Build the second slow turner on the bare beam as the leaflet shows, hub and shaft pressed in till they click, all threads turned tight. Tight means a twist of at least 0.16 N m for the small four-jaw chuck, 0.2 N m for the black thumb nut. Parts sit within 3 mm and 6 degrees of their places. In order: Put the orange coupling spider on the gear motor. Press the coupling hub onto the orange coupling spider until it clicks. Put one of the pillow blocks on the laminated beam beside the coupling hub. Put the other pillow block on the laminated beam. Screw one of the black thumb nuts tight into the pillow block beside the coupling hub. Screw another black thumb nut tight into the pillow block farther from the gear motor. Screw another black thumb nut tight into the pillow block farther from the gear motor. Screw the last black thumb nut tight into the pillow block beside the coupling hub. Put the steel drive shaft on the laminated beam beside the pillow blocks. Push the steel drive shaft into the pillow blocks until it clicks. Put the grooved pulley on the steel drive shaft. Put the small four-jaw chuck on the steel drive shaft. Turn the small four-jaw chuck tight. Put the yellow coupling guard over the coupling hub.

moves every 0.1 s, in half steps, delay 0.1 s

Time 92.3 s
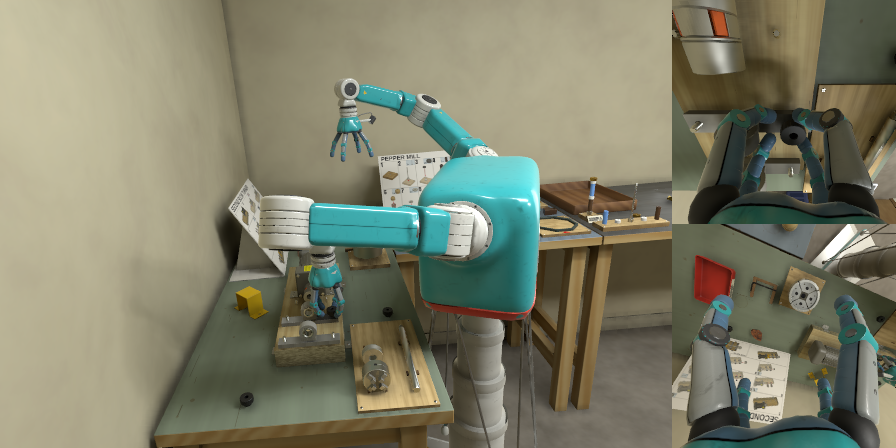C519 R508562611500600500460500409126t500427623i572500623m500572623r428500623e574533628 L483638487500600500569500572031t500521623i521500623m500477624r470500625e473555421

L511500469r508500498
L508500477t500492498r503500499
Lt500488497r500500499
Lt500486496i501500501r499500500
Lt500484495
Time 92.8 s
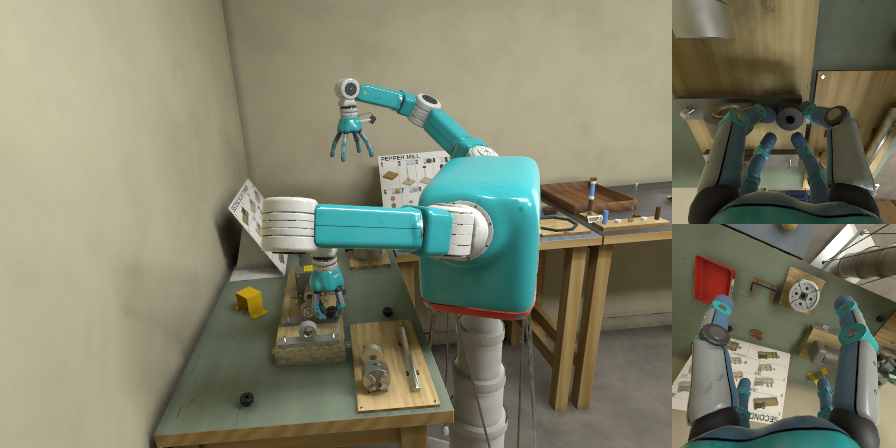C519 R508562611500600500460500409126t500427623i572500623m500572623r428500623e574533628 L484638482500600501569499572039t500531626i521500623m500478624r480500623e475555416

L505500492t500483494
L523500492t500482494
L532500501t500483493
L533500519t500486494i494500498
L521498534i489500497
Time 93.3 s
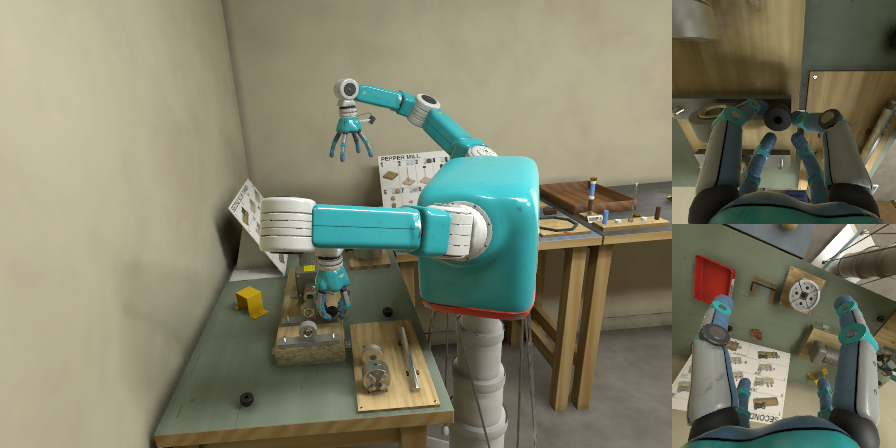C519 R507562611500600500460500409126t500427623i572500623m500572623r428500623e574533628 L488638483499600501569500572023t500515620i532500626m500478624r479500623e475555416

L501498540t500502501i486500496
L479498532t500509504i488500496
L464498519t500510504i496500498m500509497
L466498499t500507503i501500501m500513496
L472496478i504500501m500510496
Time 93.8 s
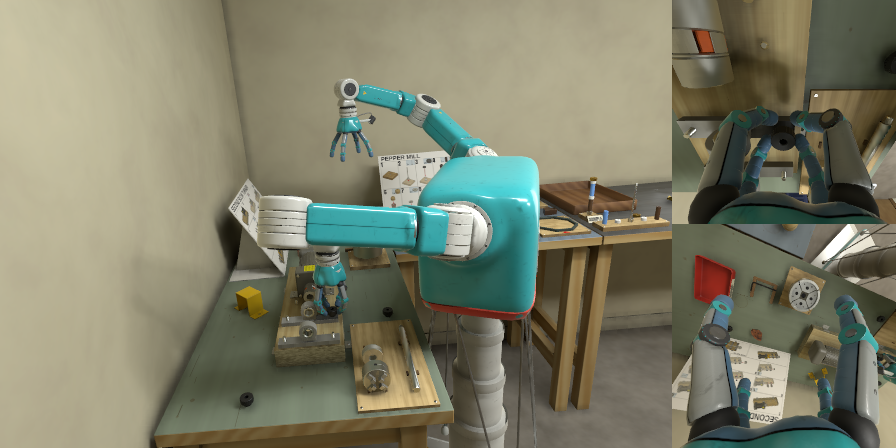C519 R508562611500600500460500409126t500427623i572500623m500572623r428500623e574533628 L485638489500600500569500572031t500519622i518500621m500475624r473500625e472556424

L483498462i503500501m500503499r509500498e513492467
L499500462i502500501m500499501r511500497
L519500467r508500497
L536502475t500492498m500498501r503500499
L537500493t500490497r499500500
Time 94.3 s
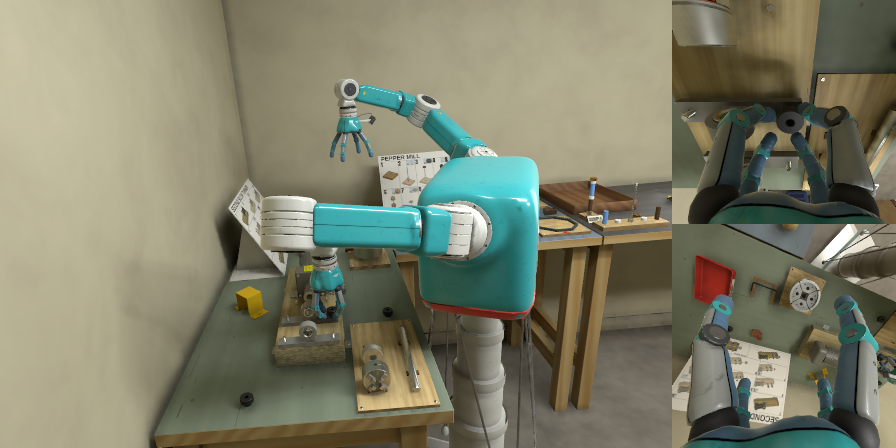C519 R508562612500600500460500409126t500427623i572500623m500572623r428500623e574533628 L484638483500600501569500572036t500529625i522500623m500479623r480500623e475555416

L535500519t500491497i496500499r498500501
L525500538t500496499i490500497r498500501
L505500541t500501501i487500497
L479498530t500503501i490500497
L464498519i497500499m500510498
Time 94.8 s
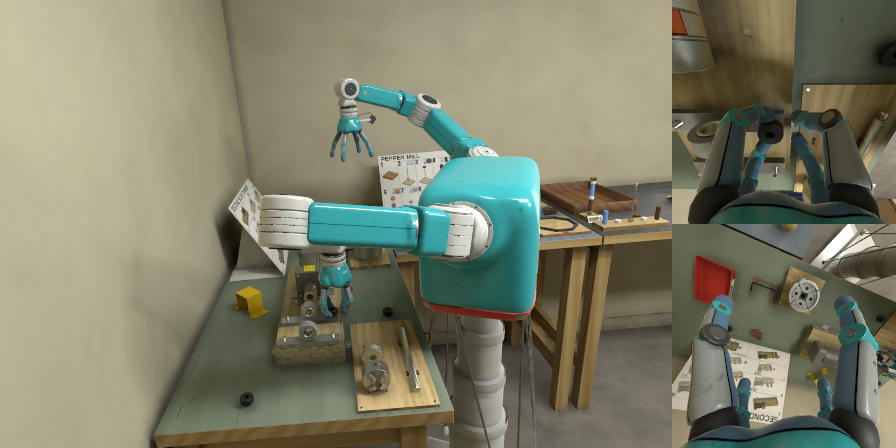C519 R508562611500600500460500409126t500427623i572500623m500572623r428500623e574533628 L489638487499600499569501572036t500519622i523500623m500469625r479500623e473556423

L466498499i501500500m500513497
L472496478i503500501m500511497
L481500462m500504499r509500498
L499500462m500499500r511500497
L521500468m500497501r509500497e510492475
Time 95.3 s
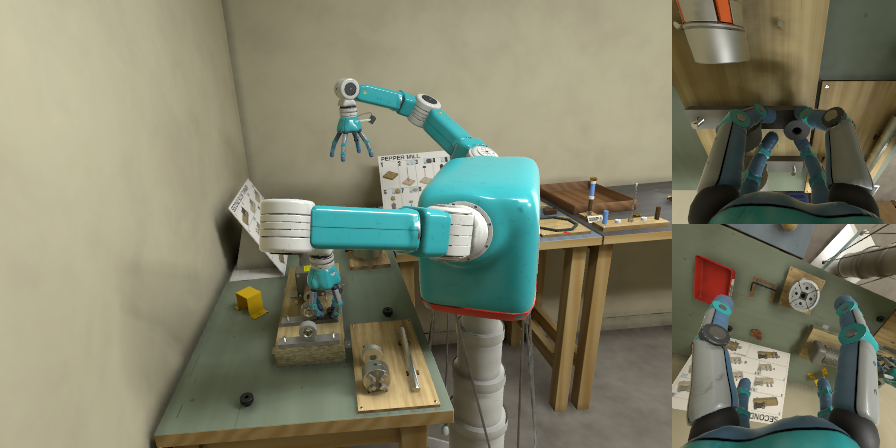C519 R508562611500600500460500409126t500427623i572500623m500572623r428500623e574533628 L482638485499600501569499572032t500527624i521500623m500481622r476500624e474556419

L536502475t500492498r503500499
L537500493t500490497r499500500
L535500519t500491497
L525500536t500496499i490500498r498500501
L505498539t500501501i487500497
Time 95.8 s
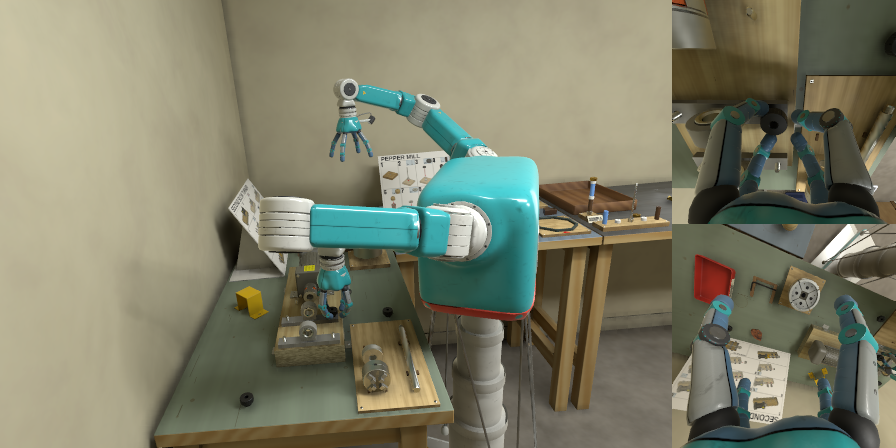C519 R507562611500600500460500409126t500427623i572500623m500572623r428500623e574533628 L489639485499600501569500572028t500519622i530500625m500478623r480500623e474555418

L479496530t500503501i490500497
L462498519i497500499m500510497
L466498501i501500500m500513496
L474498478i503500501m500510497
L483500462m500503499r509500498
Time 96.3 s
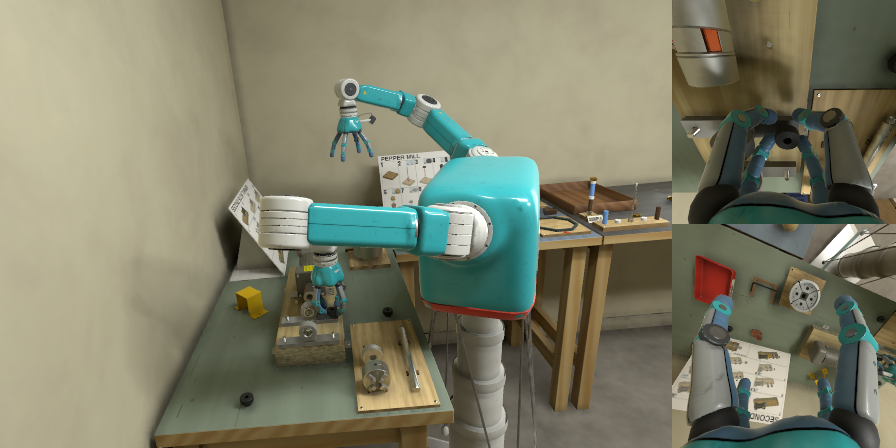C519 R508562611500600500460500409126t500427623i572500623m500572623r428500623e574533628 L484638488500600500569500572029t500522623i520500622m500479623r470500625e473556423

L499500462m500499501r511500497
L519498467m500497501r508500497
L536500475t500492498r503500499e505494490
L537500493t500489497r499500500e497494512
L535500519t500491497i496500499r498500501
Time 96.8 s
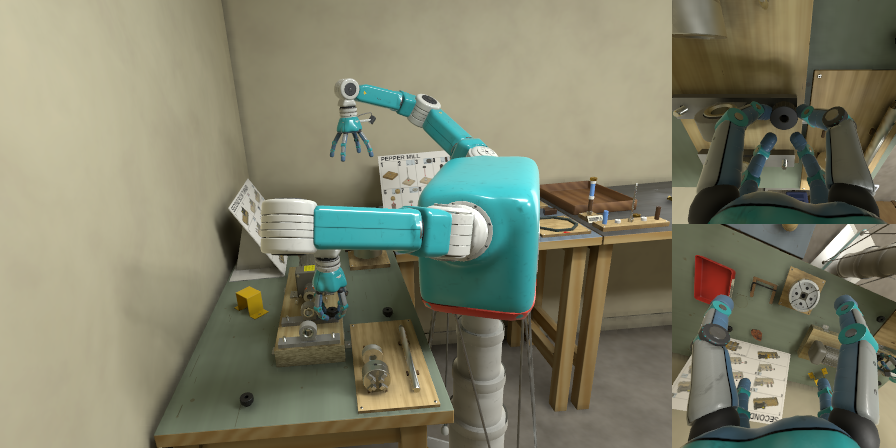C519 R508562611500600500460500409126t500427623i572500623m500572623r428500623e574533628 L486638482499600501569500572034t500527624i525500624m500479623r481500622e475555415

L525500536t500495498i490500498
L505500539t500501500i488500497
L479498530t500503501i490500497r499500500
L464498519i497500499m500510498
L466498499t500502501i501500500m500513497
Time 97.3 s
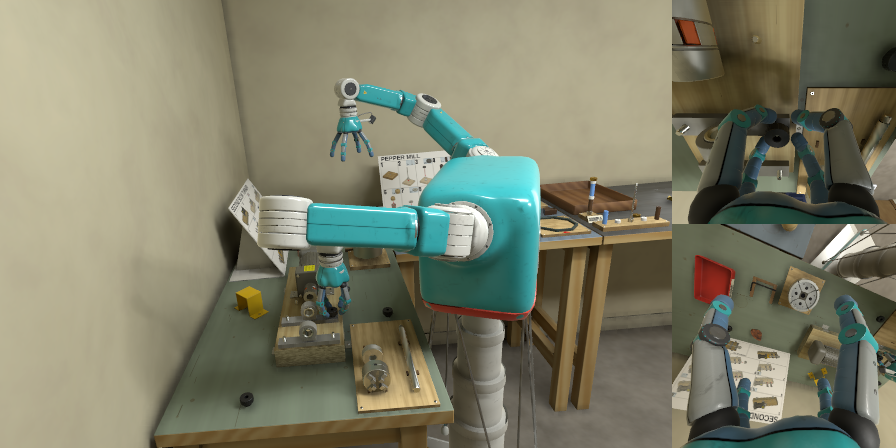C519 R508562611500600500460500409126t500427623i572500623m500572623r428500623e574533628 L486639489499600500569500572036t500520622i519500622m500471625r478500623e472556424

L472496478m500510497
L483498462i502500501m500504499r509500498
L499500462m500499500r511500497
L511500469m500497501r509500498
Lt500492498r503500499
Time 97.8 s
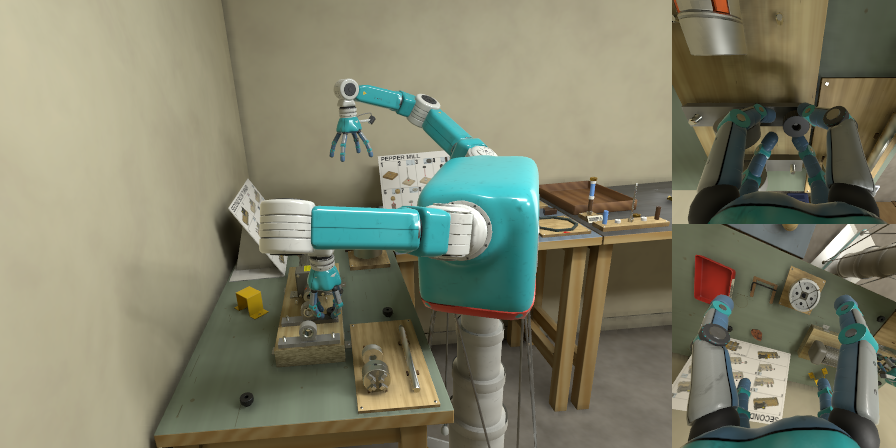C519 R507562611500600500460500409126t500427623i572500623m500572623r428500623e574533628 L482638484500600501569499572034t500529625i521500623m500481622r478500623e474556417

Lt500488497r499500501
Lt500486496
Lt500485496r498500501
L505502490t500483495
L523502490t500482494r499500500
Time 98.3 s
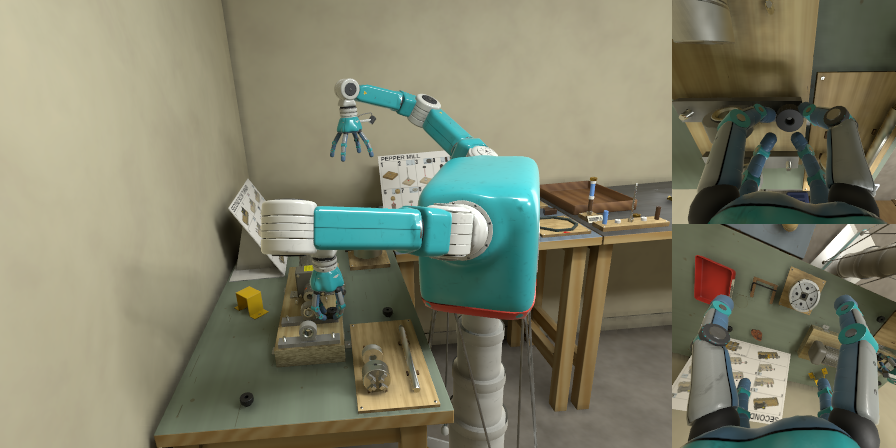C519 R508562611500600500460500409126t500427623i572500623m500572623r428500623e574533628 L484638482500600501570499572038t500530625i522500623m500479623r479500623e475556415

L532500499t500483494e496494518
L533500519t500486494
L521500534t500492496i489500497
L503498538t500501500i487500496
L479496530t500509504i489500497
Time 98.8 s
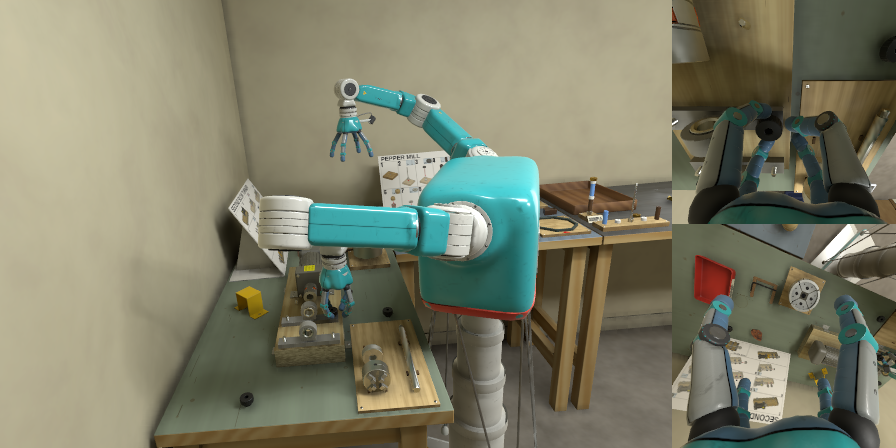C519 R508562611500600500460500409126t500427623i572500623m500572623r428500623e574533628 L490639486500600500569501572025t500511619i525500624m500472625r478500623e473556421

L464498519t500510504i496500499m500510498
L466498499i501500501m500513497
L472498478i503500501m500510497r503500499
L483500462i503500501m500503499r509500498
L499500462m500499500r511500496
